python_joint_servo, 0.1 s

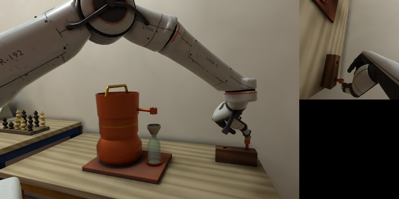R joints 12 50 69 -95 -46 33, 918 -39 141, 72 -14 -67, 19 98 0, 27, tips 21 33 177, 22 100 178, 9 62 105, -14 57 93, -30 56 84. Torso joints 413. Camera 204 -403 371, 58 80 -12, 81 -59 -2
arm.servo_j([0.204, 0.870, 1.207, -1.662, -0.805, 0.579])
arm.gripper.move(0.027)
arm.move_thumb(0.021, 0.033, 0.177)
arm.move_index(0.022, 0.100, 0.178)
arm.move_middle(0.009, 0.062, 0.105)
arm.move_ring(-0.014, 0.057, 0.093)
arm.move_little(-0.030, 0.056, 0.084)
torso.move(0.413)

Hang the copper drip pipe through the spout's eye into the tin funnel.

arm.servo_j([0.203, 0.894, 1.176, -1.670, -0.806, 0.591])
arm.gripper.move(0.023)
arm.move_thumb(0.021, 0.037, 0.177)
arm.move_index(0.021, 0.097, 0.178)
arm.move_middle(0.008, 0.062, 0.105)
arm.move_ring(-0.014, 0.058, 0.093)
arm.move_little(-0.030, 0.055, 0.084)
